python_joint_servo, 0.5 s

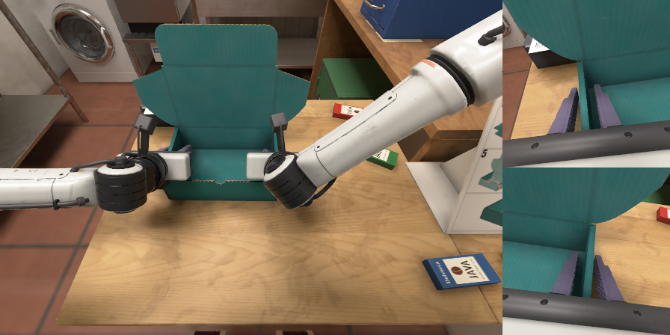R joints 108 8 -134 115 -144 69 -48, 530 -56 24, 77 0 -64, -1 -100 -1, 30. L joints 75 50 -103 126 11 -73 94, 536 181 32, 81 -2 -58, -2 -100 0, 30. Torso joints 294. Base. Head 0 52. Camera 145 0 456, 62 0 -78, 0 -100 0
right.servo_j([1.878, 0.140, -2.341, 2.007, -2.511, 1.213, -0.837])
right.gripper.move(0.030)
left.servo_j([1.311, 0.876, -1.789, 2.195, 0.199, -1.267, 1.643])
left.gripper.move(0.030)
torso.move(0.294)
base.move(0.000, 0.000, 0.000)
head.move(0.001, 0.902)

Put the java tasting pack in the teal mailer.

right.servo_j([1.875, 0.132, -2.346, 2.008, -2.518, 1.224, -0.824])
left.servo_j([1.300, 0.877, -1.783, 2.198, 0.188, -1.275, 1.642])
torso.move(0.333)
head.move(0.000, 0.901)
